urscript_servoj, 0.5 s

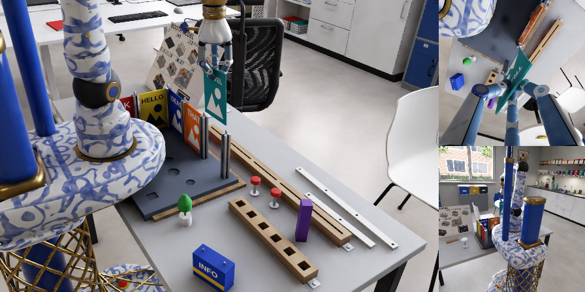R joints -27 -9 -31 121 -8 66 -1, 363 -55 326, 0 -5 -100, 100 0 0, 0, tips 0 -9 147, 6 4 145, -5 4 146. Torso joints 575. Base. Camera -171 -903 735, 46 71 -54, 84 -53 2
servoj([-0.4671, -0.1494, -0.5475, 2.1097, -0.1423, 1.1555, -0.0209])
rq_move(255)
set_thumb([0.000, -0.009, 0.147])
set_index([0.006, 0.004, 0.145])
set_middle([-0.005, 0.004, 0.146])
set_torso([0.575])
set_base([0.000, 0.000, 0.0000])

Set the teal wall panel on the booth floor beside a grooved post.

servoj([-0.4669, -0.1463, -0.5344, 2.1300, -0.1580, 1.1396, 0.0183])
rq_move(212)
set_thumb([0.000, 0.015, 0.130])
set_index([-0.014, -0.015, 0.127])
set_middle([0.017, -0.017, 0.125])
set_base([0.000, 0.000, 0.0001])
